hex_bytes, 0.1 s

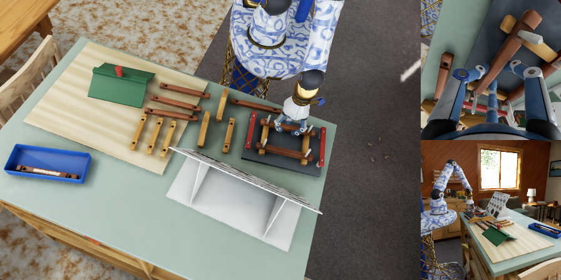R 352 973 641, -1 100 -4, -22 -4 -97, 31, tips 0 -12 148, 23 18 147, -23 18 148. Base. Camera 1022, 6 86 50, 100 -7 0

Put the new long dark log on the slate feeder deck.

806808804800800800E33800800800800800800800800800800800800
